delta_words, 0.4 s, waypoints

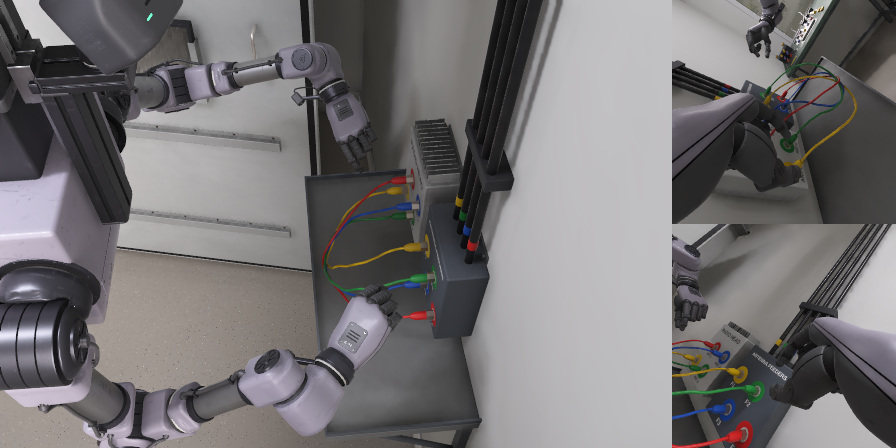R 65 937 563, 53 55 65, 30 -83 47, 13, tips 15 27 125, 22 67 126, 5 43 74, -11 40 66, -27 38 59. L 40 1006 968, 44 89 -15, -13 22 97, 24, tips 15 -19 124, 23 -73 125, 5 -43 73, -11 -40 65, -27 -37 59. Base. Camera 1211, -1 79 62, 100 1 0

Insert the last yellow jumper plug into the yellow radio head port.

R away 1 open 1t500500500i500499500m500500499r500500500l500500500 L left 13 up 13 away 6 tipaway 1 cw 1 open 1t500500500i500500500m500500500r500500501l500500500
